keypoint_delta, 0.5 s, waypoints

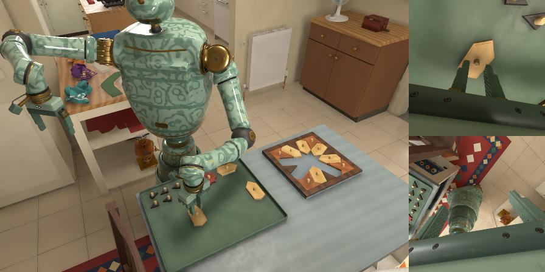R -537 549 739, 0 100 0, -97 0 26, 110. L -69 818 589, -1 100 0, 69 1 73, 27. Base. Camera 1670, -3 63 77, 100 5 0

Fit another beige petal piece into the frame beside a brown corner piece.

R500500500500500500500500500 L499521499500501501500501500 B500500500
